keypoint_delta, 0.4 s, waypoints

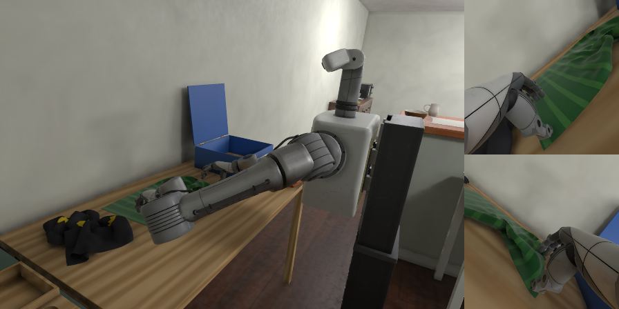R -66 612 1439, -46 88 16, -83 -48 28, 62, tips 12 13 134, 25 91 135, 6 92 135, -11 92 132. L -276 618 1085, -20 96 17, 73 27 -63, 64, tips 12 -11 135, 25 -92 135, 6 -92 135, -12 -92 132. Base. Camera 1426, 2 31 95, 100 -7 0

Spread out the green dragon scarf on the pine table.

R528504499508506495487493500t498487500i500499500m500500500r500500500 L513502481504501496496500500t499504499i500500500m500500500r500500500 B500500500
